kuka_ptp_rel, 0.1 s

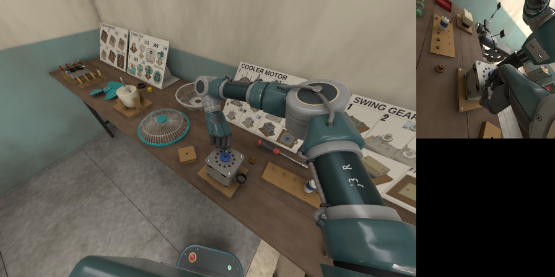R joints 96 0 -110 61 127 -115 -153, 475 33 117, -14 -4 -99, -83 -54 14, 0, tips 17 36 106, 18 59 108, 6 43 74, -10 40 66, -21 39 60. Torso joints 644. Base. Camera 130 14 561, 63 13 -76, 20 -98 0

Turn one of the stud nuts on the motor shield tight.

PTP_REL {A1 0.16, A2 1.94, A3 -0.35, A4 0.13, A5 4.38, A6 3.36, A7 8.64}
GRIP(0.0)
